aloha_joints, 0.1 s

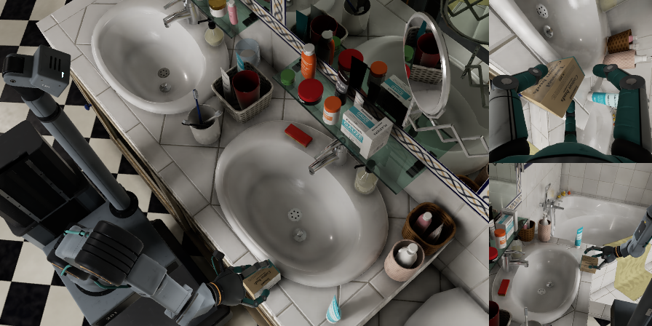R joints -24 30 138 98 56 -125, 387 337 87, 11 80 -59, 87 21 45, 78, tips 0 -47 146, 41 23 147, -41 23 147. Torso joints 460. Camera 696 187 1471, -39 21 -90, 62 78 -9
[-0.425, 0.516, 2.412, 1.718, 0.980, -2.182, 0.55, 0.000, -0.047, 0.146, 0.041, 0.023, 0.147, -0.041, 0.023, 0.147, 0.460]

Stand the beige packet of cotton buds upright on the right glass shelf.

[-0.425, 0.517, 2.412, 1.717, 0.980, -2.181, 0.42, 0.000, -0.035, 0.146, 0.031, 0.017, 0.147, -0.031, 0.018, 0.147, 0.460]
